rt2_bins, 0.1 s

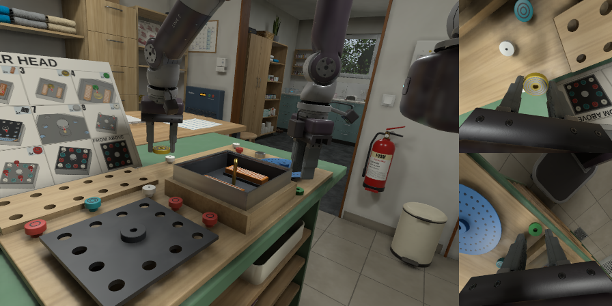R 312 -24 70, 1 1 -100, -81 59 0, 35. L 634 115 73, 13 -10 -99, 62 79 0, 43. Base. Camera 121 534 262, 56 -78 -28, -80 -60 9

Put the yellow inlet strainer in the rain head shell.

0 128 128 128 128 128 128 160 109 127 136 129 128 115 171 128 128 128
